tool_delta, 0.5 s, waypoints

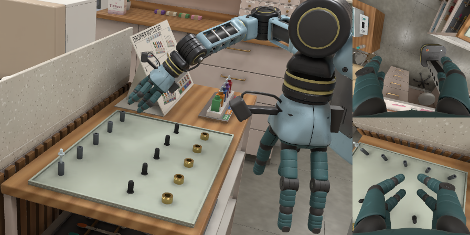R -67 460 1224, -64 77 -2, -3 0 100, 23, tips 19 -20 131, 19 20 131, -19 20 131, -19 -20 131. L 175 297 511, 0 100 0, -6 0 100, 112, tips 19 66 131, 19 -66 131, -19 -66 131, -19 66 131. Base. Camera 1459, 4 38 93, 99 -10 0

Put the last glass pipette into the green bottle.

R610331591512501486501t500500500i500500500m500500500r500500500 L500499500500500500500 B500500500
